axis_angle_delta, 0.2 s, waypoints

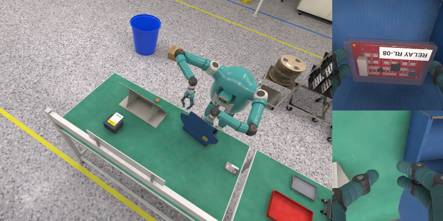R 442 -203 150, 33 17 -93, -6 99 16, 24, tips 0 -21 145, 12 20 147, -12 20 146. L 507 33 101, 20 -2 -98, 2 100 -2, 106, tips 0 63 146, 12 -59 147, -12 -59 147. Base. Camera 1404 208 1464, -50 -31 -81, -64 76 10

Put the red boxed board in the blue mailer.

right position: 0.0 0.1 0.0; gripper: 2.4; thumb: 0.0 0.0 0.0; index: 0.0 0.0 0.0; middle: 0.0 0.0 0.0
left position: 0.1 -0.2 -4.7; rotation: -0.86 -0.51 -0.04 0.6; gripper: 9.1; thumb: 0.0 -0.9 0.1; index: 0.0 0.7 0.1; middle: 0.0 0.7 0.1
base: 0.0 0.0 0.0
